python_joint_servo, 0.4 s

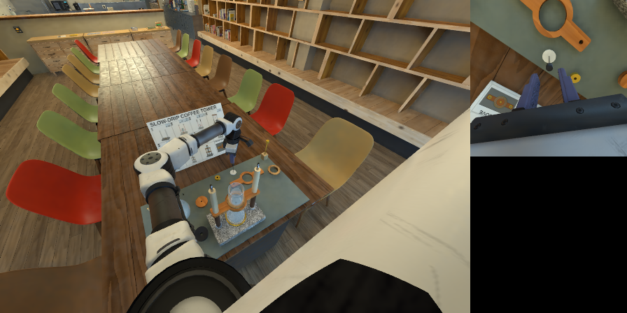R joints -4 83 94 77 95 85 59, 736 -340 849, 0 0 -100, -74 67 0, 32. Torso joints 673. Base. Head -32 46. Camera 238 -43 1465, 59 -37 -72, -53 -85 0
arm.servo_j([-0.078, 1.456, 1.640, 1.345, 1.666, 1.480, 1.028])
arm.gripper.move(0.032)
torso.move(0.673)
base.move(0.000, 0.000, 0.000)
head.move(-0.557, 0.806)

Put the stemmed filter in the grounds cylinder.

arm.servo_j([-0.079, 1.444, 1.652, 1.348, 1.680, 1.464, 1.023])
